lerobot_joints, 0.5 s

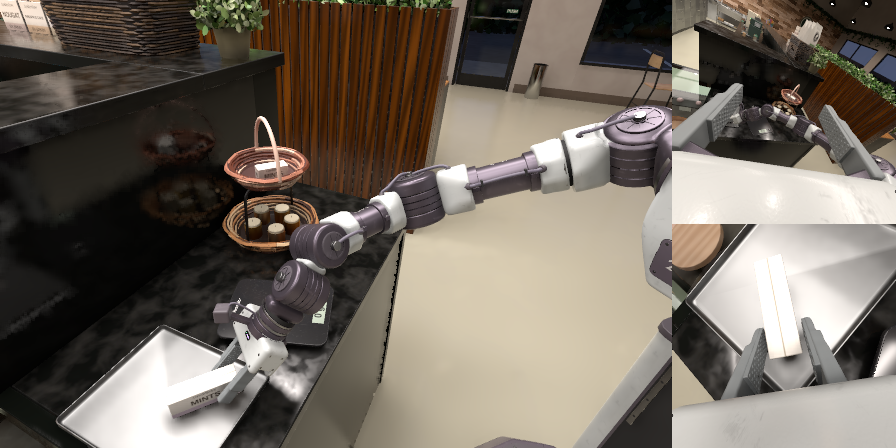R joints 58 35 -58 64 -40 -31 -100, 756 -271 18, 67 7 -74, 11 -99 0, 44. L joints 106 60 -46 144 -46 -3 -30, 388 44 552, 48 -87 -7, -85 -49 18, 104. Torso joints 756. Camera 717 146 604, -30 -78 -55, -94 35 3
{"right_j1.pos": 58.3, "right_j2.pos": 34.6, "right_j3.pos": -57.8, "right_j4.pos": 64.0, "right_j5.pos": -40.3, "right_j6.pos": -30.8, "right_j7.pos": -99.8, "right_grip.pos": 42, "left_j1.pos": 105.9, "left_j2.pos": 59.9, "left_j3.pos": -46.3, "left_j4.pos": 144.1, "left_j5.pos": -45.6, "left_j6.pos": -3.5, "left_j7.pos": -29.8, "left_grip.pos": 100, "t1.pos": 755.7}

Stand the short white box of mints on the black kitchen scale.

{"right_j1.pos": 61.0, "right_j2.pos": 38.8, "right_j3.pos": -54.6, "right_j4.pos": 72.6, "right_j5.pos": -50.1, "right_j6.pos": -33.9, "right_j7.pos": -92.7, "right_grip.pos": 42, "left_j1.pos": 106.0, "left_j2.pos": 59.9, "left_j3.pos": -46.3, "left_j4.pos": 144.2, "left_j5.pos": -45.6, "left_j6.pos": -3.5, "left_j7.pos": -29.6, "left_grip.pos": 100, "t1.pos": 755.8}
